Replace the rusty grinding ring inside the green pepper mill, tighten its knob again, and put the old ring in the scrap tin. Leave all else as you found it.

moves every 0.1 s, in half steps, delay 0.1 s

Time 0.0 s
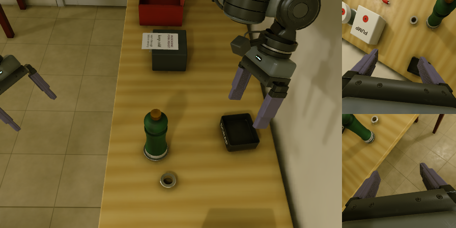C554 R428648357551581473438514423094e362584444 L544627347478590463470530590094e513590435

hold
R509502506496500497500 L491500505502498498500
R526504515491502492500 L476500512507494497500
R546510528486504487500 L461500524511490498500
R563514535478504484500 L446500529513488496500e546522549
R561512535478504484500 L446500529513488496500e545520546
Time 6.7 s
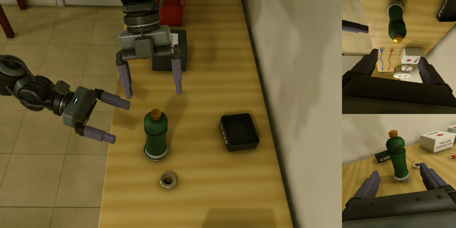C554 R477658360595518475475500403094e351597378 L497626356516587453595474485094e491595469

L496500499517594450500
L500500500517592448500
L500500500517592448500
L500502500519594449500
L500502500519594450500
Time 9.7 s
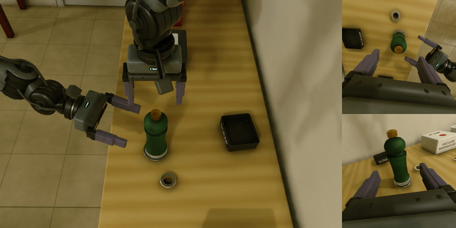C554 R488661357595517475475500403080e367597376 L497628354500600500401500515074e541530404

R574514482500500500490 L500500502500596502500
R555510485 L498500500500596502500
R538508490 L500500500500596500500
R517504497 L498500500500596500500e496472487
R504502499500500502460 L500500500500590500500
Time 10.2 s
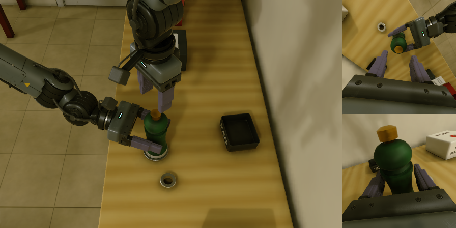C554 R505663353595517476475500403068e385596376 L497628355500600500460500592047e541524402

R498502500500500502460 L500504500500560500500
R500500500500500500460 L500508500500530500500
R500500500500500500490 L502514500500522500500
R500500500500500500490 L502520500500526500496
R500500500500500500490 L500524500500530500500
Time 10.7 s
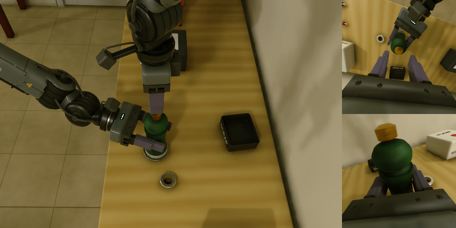C554 R505664353595517476475500403054e384596376 L497631355500600500498500600047e540523400

L502524502500532500494
L502526500500532500500
L500530500500532500500
Re509494495 L500530500500528500500
R500502500 L500528500500524500500
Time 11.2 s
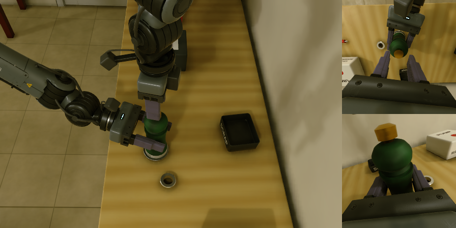C554 R505664353595517475475500403054e385596376 L497639355500600500528500596041e538526398

L500526500500516500500
L500522502
L502512502
L502504500
hold
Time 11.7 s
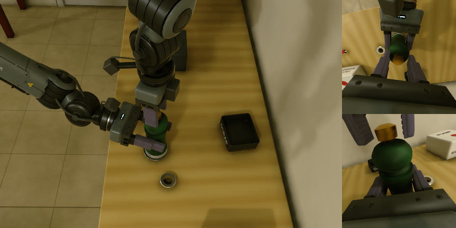C554 R505664353595517475475500403054e385595376 L497644355500600500534500594041e537528397

L500500500500500500460
hold
hold
hold
hold
hold
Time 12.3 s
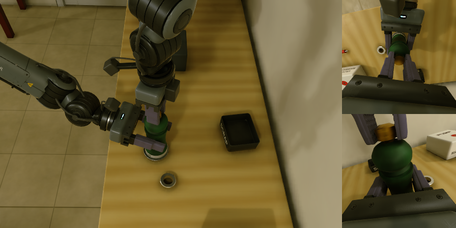C554 R505664353595518476475500403054e385595376 L497644355500600500534500594024e536528397

hold
hold
L500500502500456500500
L500500502500410500500
L500500500500394500500
L500500500500392500500
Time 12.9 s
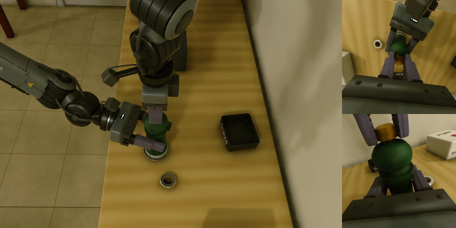C554 R505664353595517476475500403054e385595376 L497644355500600500472500596024e538532400

L500500500500390500500
L500500500500392500500
L500500500500392500500
L500500500500392500500
L500500500500392500500
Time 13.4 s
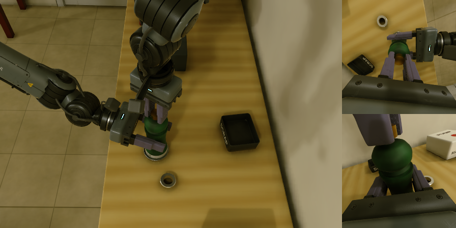C554 R505664353595518476475500403054e385595376 L497644355500600500406500534024e539540405

L502500500500392500500
L502500500500392500500e500520512
L502500500500392498500
L502500500500392498500
L502500500500392498500
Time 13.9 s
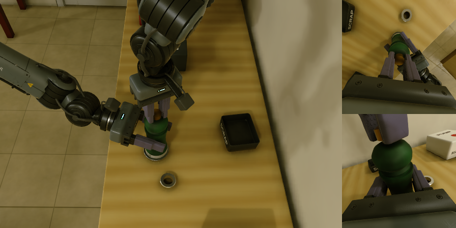C554 R505664353595517476475500403054e385595376 L497644355500600500422500437024e538547409

L502500500500392500500e497508504
L502500502500392500500e500498498
L502500502502392498500
L500500500502392498500e498502498
L500500502502394500500e499496496
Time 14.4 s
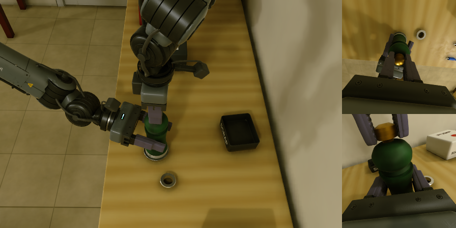C554 R505664353595518476475500403054e385596375 L497644354500600500523500403024e538549410

L502500502502392500500e501494496
L502500502500392500500
L500500502502392500500e500498498
L500500502502392500500
L500500502502392500500e499496496
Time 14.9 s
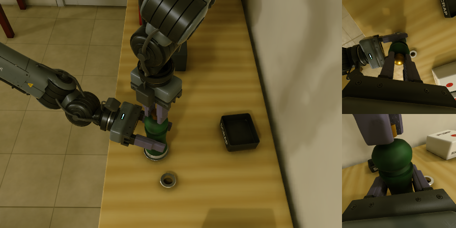C554 R505664353595518476475500403054e385596375 L497644354500600500592500460024e538549410

L500500502500392500500e500496498
L500500502500392500500e500498498
L500502502500392500500e500500500
L500502502500400500510
L500502502500438500500
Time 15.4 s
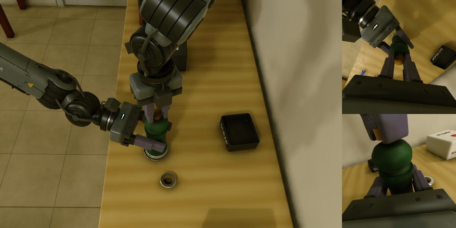C554 R505664353595517476475500403054e385595376 L497644355500600500583500556024e538549410

hold
hold
L500502502500500500500
hold
L500498500500508500500
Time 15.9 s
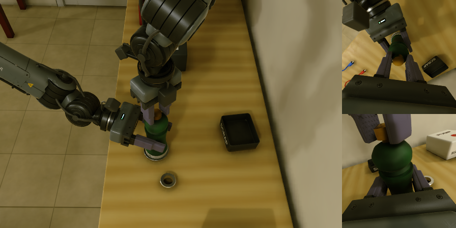C554 R505664353595517476475500403054e385595375 L498644355500600500577500563034e538550411

L500498500500546500500
L500500500500586500500e504476487
L498500498500604500500
L498500498500608500500
L498500502502608500500
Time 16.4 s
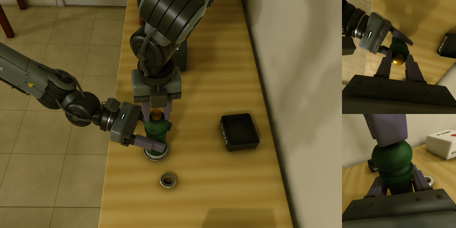C554 R505664353595517475475500403054e385595375 L498644355500600500599500484034e539545408

L500498502500608500500
L500498500500608502500e502472486
L500500500500608500500
L500500500500608500500
L500500502500608500500e499472484
